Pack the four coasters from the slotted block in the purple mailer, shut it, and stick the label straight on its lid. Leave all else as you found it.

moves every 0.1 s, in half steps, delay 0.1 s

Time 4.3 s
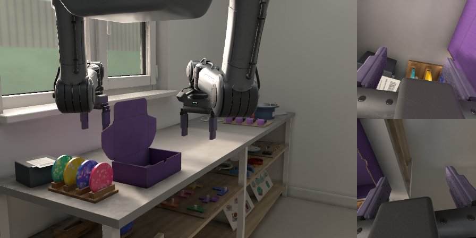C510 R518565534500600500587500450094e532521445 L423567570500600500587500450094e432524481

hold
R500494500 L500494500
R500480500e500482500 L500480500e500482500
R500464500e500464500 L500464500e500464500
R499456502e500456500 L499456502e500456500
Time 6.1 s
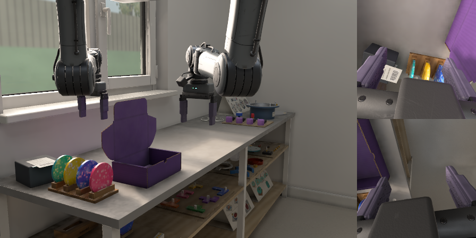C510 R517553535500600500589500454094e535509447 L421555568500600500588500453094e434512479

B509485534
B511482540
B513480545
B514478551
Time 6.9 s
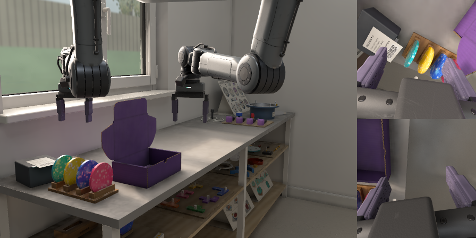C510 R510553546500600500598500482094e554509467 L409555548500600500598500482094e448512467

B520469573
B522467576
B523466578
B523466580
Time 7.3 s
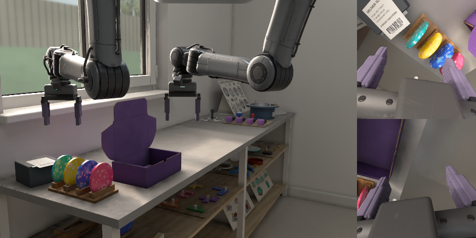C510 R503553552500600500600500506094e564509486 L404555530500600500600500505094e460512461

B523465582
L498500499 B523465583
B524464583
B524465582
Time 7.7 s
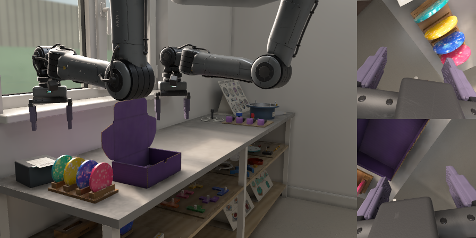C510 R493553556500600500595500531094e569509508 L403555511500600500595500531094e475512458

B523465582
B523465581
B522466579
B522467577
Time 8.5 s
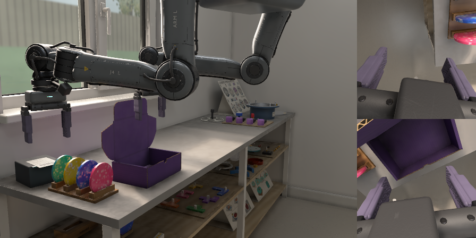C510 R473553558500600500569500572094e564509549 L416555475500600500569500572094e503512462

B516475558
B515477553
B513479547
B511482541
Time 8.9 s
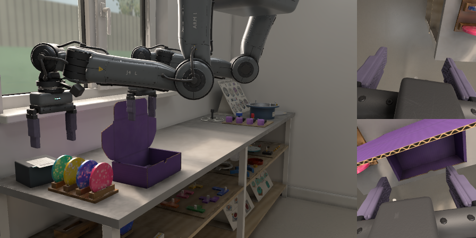C510 R467553557500600500558500581094e557509563 L422555467500600500558500581094e512512467

B509485536
B507487530
B506490523
B505493516
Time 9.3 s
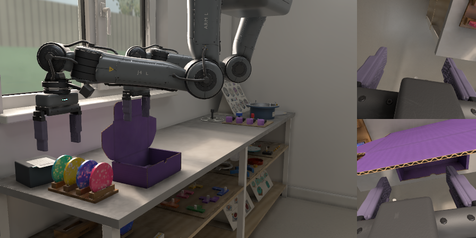C510 R464553556500600500550500587094e553509570 L427555461500600500550500586094e517512470

B503495510
hold
hold
hold
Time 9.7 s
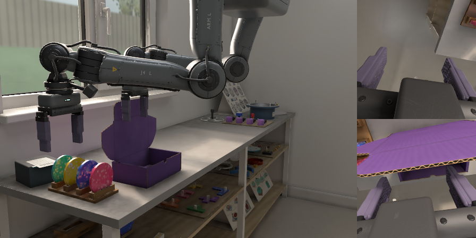C510 R463553555500600500549500587094e552509571 L428555460500600500549500587094e517512471

hold
hold
R505502504502496501500 L502502505500504500460
R529506525504474506500 L506510526500526500460
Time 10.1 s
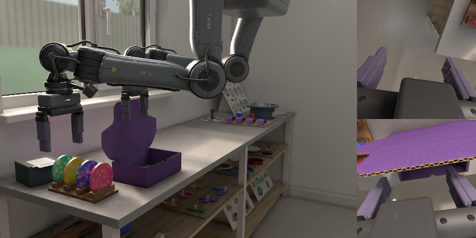C510 R463553556500600500548500588094e552509572 L428555461500600500550500587094e518512471

R554512548507452514500 L513520553500548500460
R567516562510444517500 L520526567500558500500
R568516560511442515500 L520524567500558500500
R563516556511442515500 L515522563500558500460
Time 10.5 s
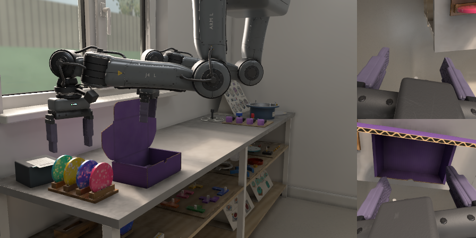C510 R478557569486599505504496600094e572512579 L432560475500600499583501555066e522512472

R563516556511442515500 L515522564500560500463
R567514558511442515500 L517524565503560499500
R566514555508442516500 L517524563503558499500
R564514554508442516500 L515524564500558500500
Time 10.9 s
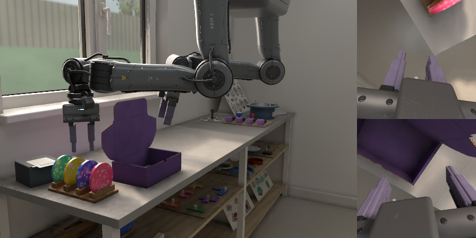C510 R493560582471596502461486591094e594510584 L436566490500600500599500513036e523512472

R564514554511442515500e585470535 L515524564500558500500
R565514557511442515500 L515522564500558500500
R565514557510442517500 L516522567502558501500
R567514553510442517500 L517524563500558500500
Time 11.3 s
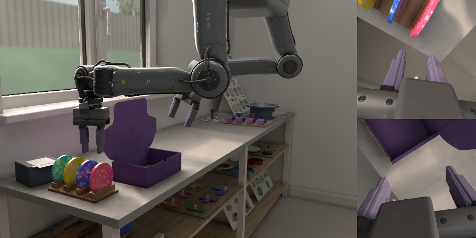C510 R505563592461592496431474568094e613501596 L439570502500600500596500473036e521512470

R562512549509446515500 L517522559500554500500
R535506530505468509500 L509512536502534501500
R510504508
R500502496 L497500497
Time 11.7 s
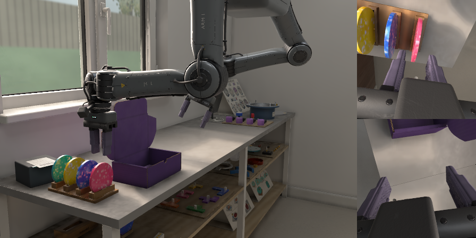C510 R514564599457589490418466547094e621492606 L441573511499600500586501449036e518512468

hold
R499500502500500500500
hold
L498512499
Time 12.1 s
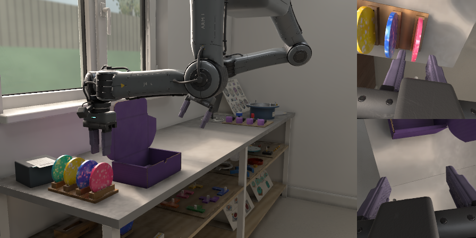C510 R514564599456589489418466547094e621492606 L441574511499600500586501449036e518512469

L498538499
L498556499
L498560499
L500546500500500500464
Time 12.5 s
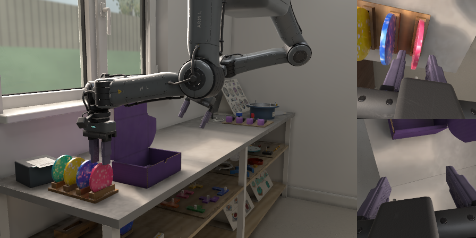C510 R514564599456589489419466547094e621492606 L441584511500600500586500449036e514512464

L500522500
L500506500
hold
L500500500
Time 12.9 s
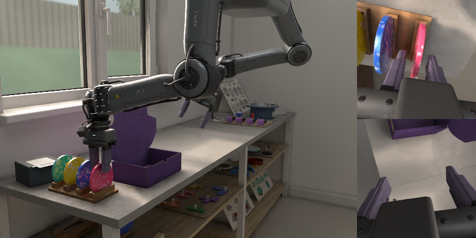C510 R514564599456589489419466547094e621492606 L441587510500600500586500449020e512512463

hold
hold
hold
hold
L501464503
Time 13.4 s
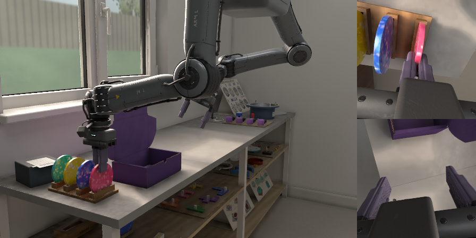C510 R514564599456589489419466547094e621492606 L441587511500600500586500449008e512512463

L505432504504500502500
L516434513513502510500
L529450518521504517500
L534464523526504521500
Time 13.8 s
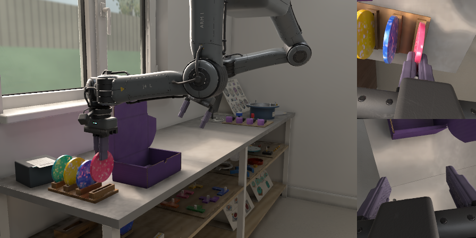C510 R514564599456589490419466547094e621492606 L443575513494600507585508449007e524512464

L532472528526504521500
R500500500 L532478537528504522500e547484439
L536484549528504520500e533480429
L541496569525504519500e510482433
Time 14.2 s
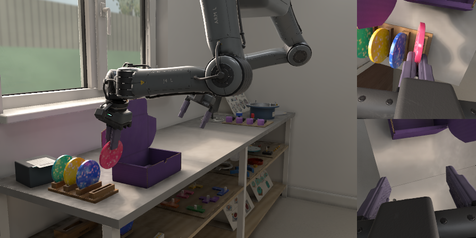C510 R514564599457589489419466547094e621492606 L451569522477593530580535451007e533508451

L541506584523504518500e496488453
L541512590521504517500e493496480
L540514592521502517500e498502504
L540514592519502517500e504506523
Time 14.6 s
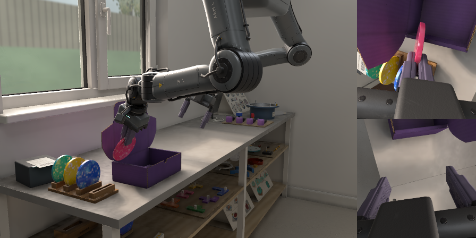C510 R514564599456589490419466547094e621492606 L459570538468584543573551455007e533507446

L538512587518502514500e509508532
L523506555511502509500e506504522
hold
hold
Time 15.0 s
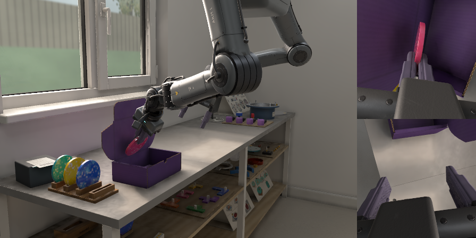C510 R514564599457589490419466547094e621492606 L466572553461576552568562460007e534508450

hold
L503540519
L506578533
L503582534
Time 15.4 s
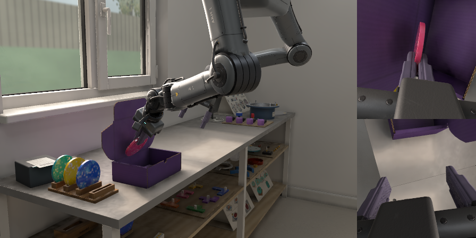C510 R514564599456589489419466547094e621492606 L466578555462576552568562460007e532510455

L500568522
L500544511
L500520504500500500538
L500508500
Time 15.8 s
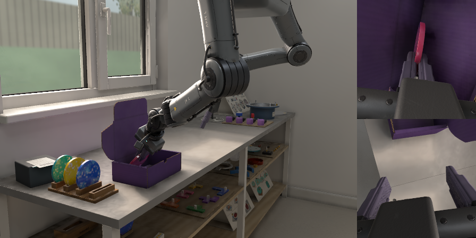C510 R514564599456589490419466547094e621492606 L466591560461576552568562460007e528511460

hold
hold
L500500500
hold
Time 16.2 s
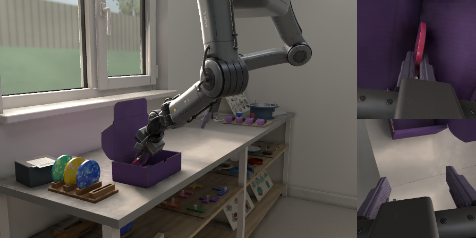C510 R514564599456589489419466547094e621492606 L466592560461576552568562460033e528511460

hold
L500500500
hold
hold
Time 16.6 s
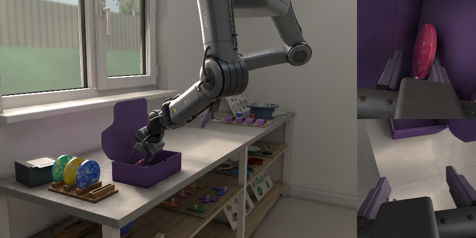C510 R514564599456589489419466547094e621492606 L466592560461576552568562460046e528511460

L514518503493500486500
L526534504485500472500e498504536
L525534502481500468500
L525532493481500468500
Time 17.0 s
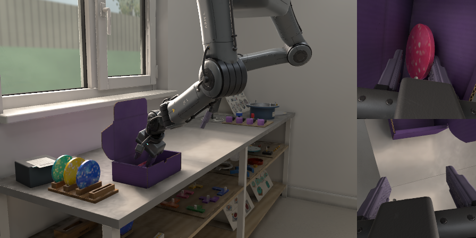C510 R514564599456589490419466547094e621492606 L470596560472584546575549456046e528511466

L518534488481500468500
L514530486482500469491
L512496486489500480500
L511462479495500491500
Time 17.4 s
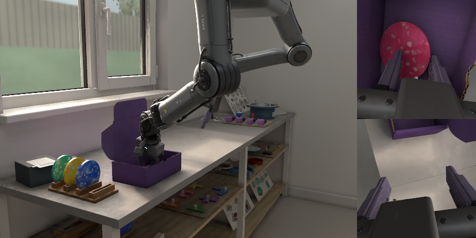C510 R514564599456589490419466547094e621492606 L473602558492594534584525451045e525512472

L509432473500500500500
L499412471
L483416458497500503500e530492465
L464432440492498503500
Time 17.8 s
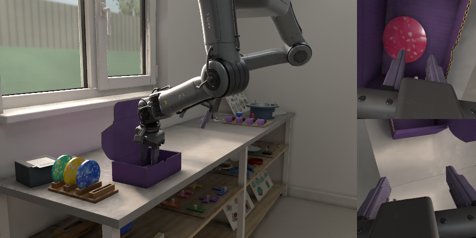C510 R514564599456589489419466547094e621492606 L474586552493594534584524451037e532510464

L451456426487498501500
L442476416482498501500
L435482415482498501500
L436484413481498499500
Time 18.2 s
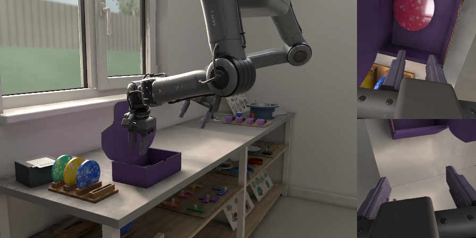C510 R514564599456589489419466547094e621492606 L461577532491597521584519450037e532510460

L436484413481496499500
L434484419481496499500
L423486440482498497500
L411490470483500493500
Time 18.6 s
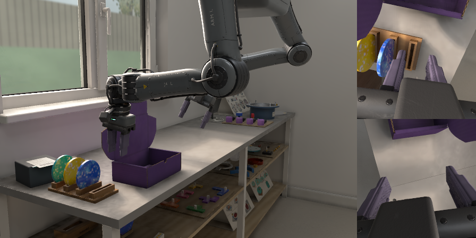C510 R514564599456589489419466547094e621492606 L446574515492599507586510450037e525511463

L405494504487500488500
L412496524490500487500
L446496521
L482498506
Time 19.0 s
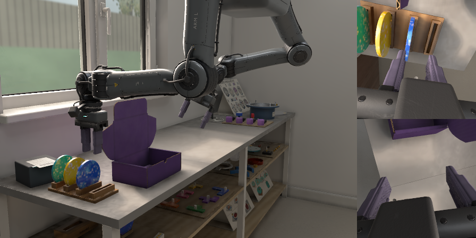C510 R514564599456589490419466547094e621492606 L429573518500600501586501449037e507512474

hold
L503502499500500500500
L497504501
L499526502
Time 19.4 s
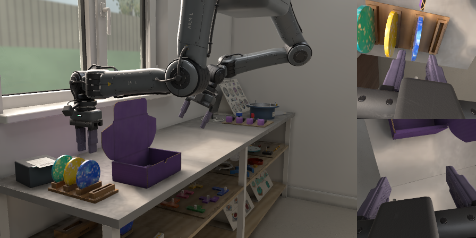C510 R514564599456589490419466547094e621492606 L429573518500600500586500449037e506512473

L502550501
L500558500
L498554499500500500464
L500536500
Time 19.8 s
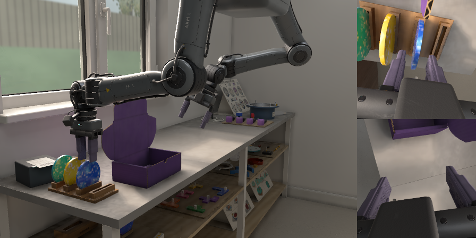C510 R514564599456589490419466547094e621492606 L428584518500600500586500449037e503511472

L502514501
L500502500
hold
hold
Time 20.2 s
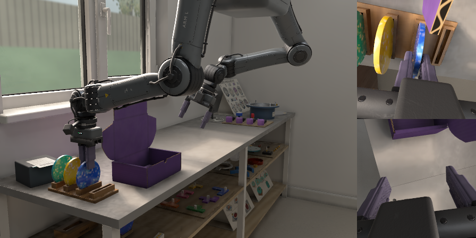C510 R514564599456589489419466547094e621492606 L428587518500600500586500449008e502511471

hold
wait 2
L503464499
L508432501503500503500
L531436504511502509500
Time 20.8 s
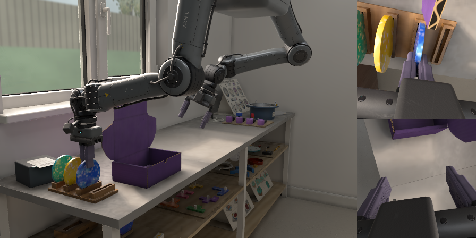C510 R514564599456589489419466547094e621492606 L429581518499600500586501449007e506512471

L555452503522504515500
L570464503527504520500e620498476
L571474505526504521500e620488471
L568480519528504522500e606480463
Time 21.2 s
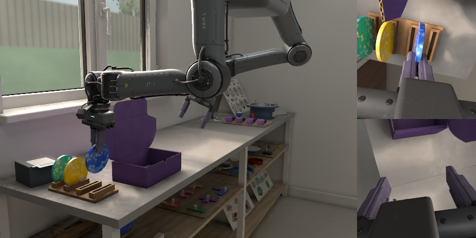C510 R514564599457589489419466547094e621492606 L443571519485597519583523449007e530511467

L564484535528504522500e584476454
L559494557526504521500e555478449
L552504578523504518500e530484458
L545510590522502515500e514492477
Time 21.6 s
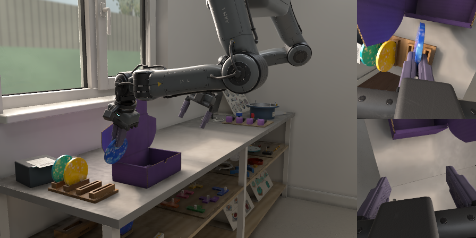C510 R514564599457589489419466547094e621492606 L455569528473589536577543452007e543507456

L540512592522502515500e511496500
L543514591519504517500e514498514
L539512585517504516500e512498522
L524506553511502509500
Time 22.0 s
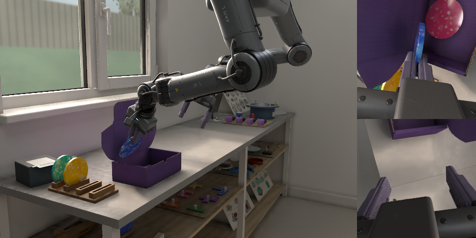C510 R514564599457589490419466547094e621492606 L465572550462578551569560459007e545506459

hold
L500500500
hold
L500506504
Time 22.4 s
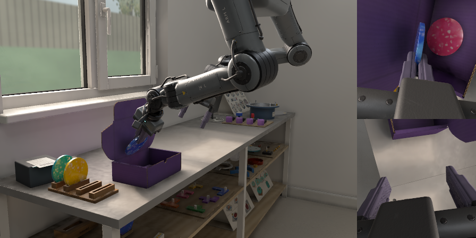C510 R514564599456589489419466547094e621492606 L466572553462576552568561460007e545506460

L501536518
L505566530
L504570532
L501560524
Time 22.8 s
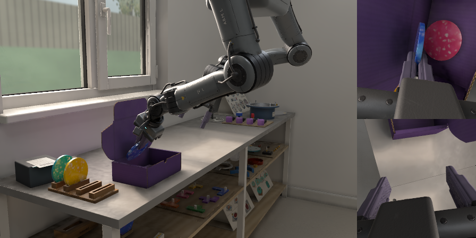C510 R514564599456589490419466547094e621492606 L466584558462576552568562460007e541508465

L498540510
L499520502500500500538
L500508500
L500502500
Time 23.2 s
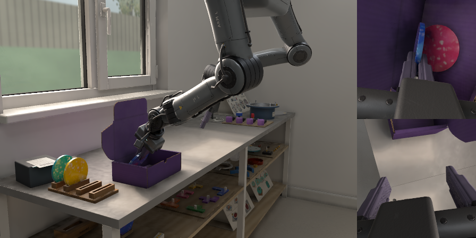C510 R514564599456589489419466547094e621492606 L466590560462576552568562460007e538509467

hold
hold
hold
hold
